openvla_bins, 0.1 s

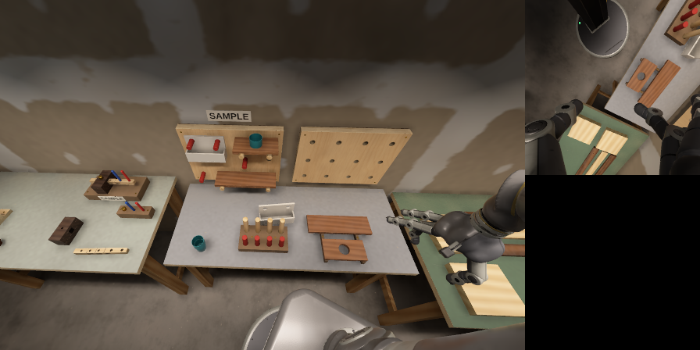R 466 220 556, 0 65 76, -41 -69 59, 88, tips 0 -63 176, 30 124 157, 0 48 178, -30 124 157. Base. Head 28 50. Camera 1045, 0 -64 -77

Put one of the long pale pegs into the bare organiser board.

115 126 141 128 137 138 115 128 131 128 128 128 128 128 125 128 128 128 128 128 128 128 128 128
